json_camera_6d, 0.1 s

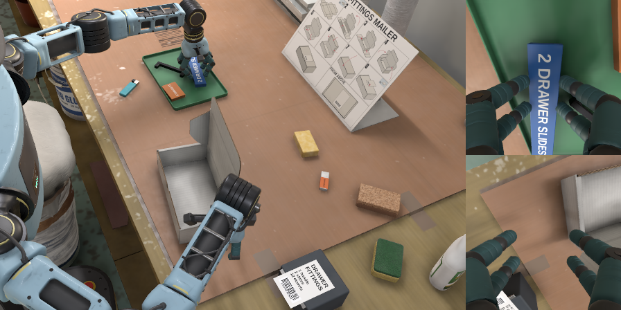R -23 183 1088, -15 49 86, -7 -87 48, 60, tips 19 -38 131, 19 38 131, -19 38 131, -19 -38 131. L -116 -274 1618, 1 64 77, -97 21 -15, 31, tips 19 25 130, 19 -23 130, -19 -22 129, -19 23 129. Base. Camera 1061, 8 -66 -75
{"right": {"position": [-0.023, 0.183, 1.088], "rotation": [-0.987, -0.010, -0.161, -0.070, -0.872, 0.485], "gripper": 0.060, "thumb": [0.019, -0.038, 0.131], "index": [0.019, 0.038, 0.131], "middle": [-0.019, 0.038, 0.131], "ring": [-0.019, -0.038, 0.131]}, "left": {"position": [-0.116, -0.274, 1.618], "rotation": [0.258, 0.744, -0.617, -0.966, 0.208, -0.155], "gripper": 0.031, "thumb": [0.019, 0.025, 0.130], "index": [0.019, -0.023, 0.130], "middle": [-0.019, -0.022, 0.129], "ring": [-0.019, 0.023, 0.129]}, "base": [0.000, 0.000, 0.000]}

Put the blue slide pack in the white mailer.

{"right": {"position": [0.021, 0.180, 1.076], "rotation": [-0.976, -0.179, -0.126, 0.118, -0.914, 0.389], "gripper": 0.061, "thumb": [0.019, -0.039, 0.131], "index": [0.019, 0.039, 0.131], "middle": [-0.019, 0.039, 0.131], "ring": [-0.019, -0.039, 0.131]}, "left": {"position": [-0.116, -0.273, 1.621], "rotation": [0.258, 0.741, -0.620, -0.966, 0.207, -0.154], "gripper": 0.017, "thumb": [0.019, 0.019, 0.128], "index": [0.019, -0.012, 0.127], "middle": [-0.019, -0.012, 0.126], "ring": [-0.019, 0.012, 0.126]}, "base": [0.000, 0.000, 0.000]}
